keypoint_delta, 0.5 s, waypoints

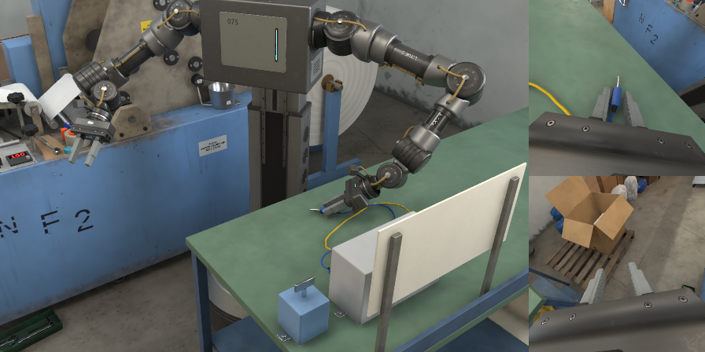R -511 743 1334, -26 59 -76, -95 0 32, 42. L 180 895 1319, -81 58 11, 13 0 99, 24. Base. Camera 912, 0 51 86, 100 0 0

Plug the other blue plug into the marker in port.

L499493499496500473503500520 B500500500
